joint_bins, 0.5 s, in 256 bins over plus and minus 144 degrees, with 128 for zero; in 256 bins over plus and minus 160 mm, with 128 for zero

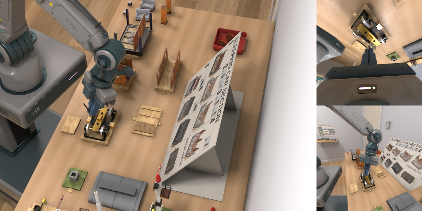R joints 7 14 9 115 -19 66 122, 437 -54 97, -21 -26 -94, 93 -36 -10, 2. Torso joints 384. Camera 1103 -671 1190, -36 52 -77, 83 55 -1

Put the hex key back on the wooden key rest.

143 122 126 139 156 125 80 1 128
